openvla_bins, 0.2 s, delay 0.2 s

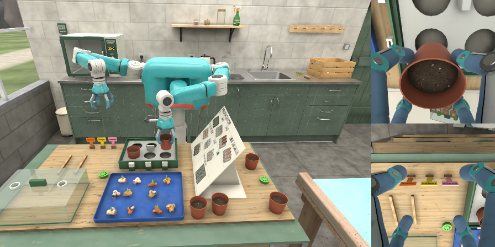R -455 -100 1185, -2 89 45, 74 32 -59, 80, tips 0 -46 123, 46 0 123, 0 46 123, -47 0 123. L -98 79 1072, -2 89 45, -75 -31 58, 59, tips 0 36 123, 36 0 123, 0 -36 123, -36 0 123. Base. Camera 692, 2 -90 -45

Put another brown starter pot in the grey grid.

128 128 128 128 128 128 161 128 128 128 128 128 128 128 128 128 128 128 128 127 130 129 128 128 128 88 128 128 128 128 128 128 128 128 128 128 128 128 128 128 128
